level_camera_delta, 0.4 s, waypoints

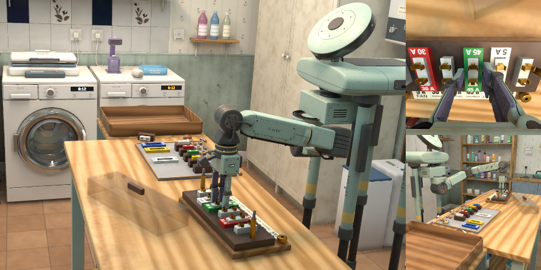R 95 637 1495, 0 100 0, -41 0 91, 35. Base. Camera 708, 2 28 96, 100 -6 0

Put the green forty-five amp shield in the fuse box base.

R500504500501500500491 B500501500
